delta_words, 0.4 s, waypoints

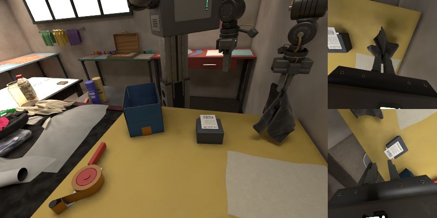R 251 230 651, 5 100 -1, -52 1 -85, 30. L 460 311 571, 0 100 0, 94 0 -34, 8. Base. Camera 1366, -4 54 84, 100 8 0

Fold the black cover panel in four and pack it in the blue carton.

R right 0 L right 0 close 3
